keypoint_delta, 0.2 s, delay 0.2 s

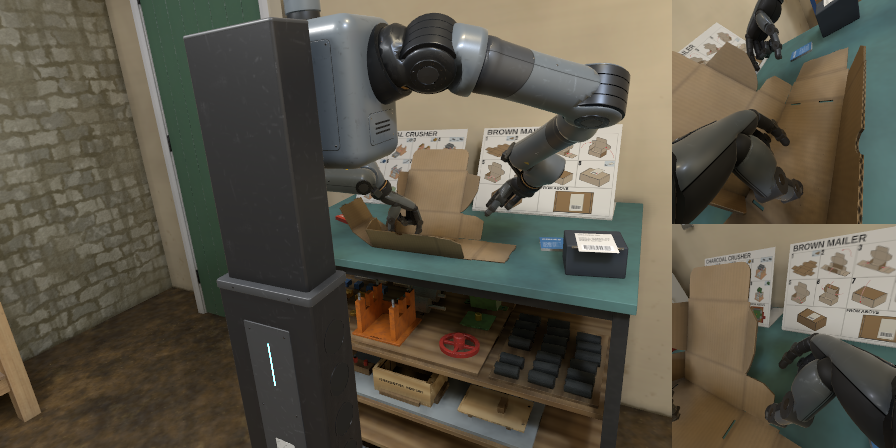R 406 391 1231, -61 75 25, 44 6 90, 36, tips 17 10 124, 27 82 125, 6 44 75, -13 40 67. L 160 449 1256, -2 100 -1, -98 -2 -21, 35, tips 17 -10 124, 27 -80 125, 6 -44 75, -13 -41 67. Base. Camera 482, -3 30 95, 99 10 0

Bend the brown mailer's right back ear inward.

R532555541477475513494489512i500500500m500500500r500501500 L499510500505499501496499499t500499500i500499500m500500500r500501500 B500500500
